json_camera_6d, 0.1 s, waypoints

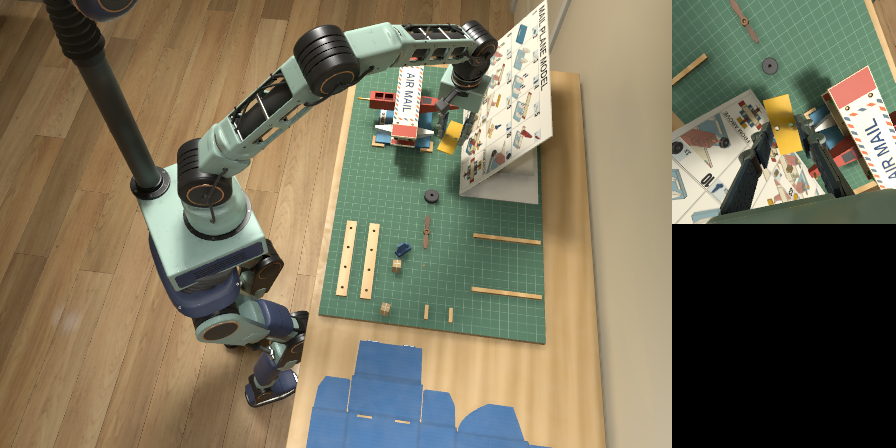R 275 -214 1466, 0 50 86, -90 -37 22, 37. Base. Camera 2176, -1 -50 -87
{"arm": {"position": [0.275, -0.214, 1.466], "rotation": [-0.435, 0.779, -0.451, -0.901, -0.373, 0.222], "gripper": 0.037}, "base": [0.000, 0.000, 0.000]}

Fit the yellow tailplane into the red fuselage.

{"arm": {"position": [0.279, -0.245, 1.478], "rotation": [-0.332, 0.820, -0.467, -0.943, -0.284, 0.173], "gripper": 0.031}, "base": [0.000, 0.000, 0.000]}
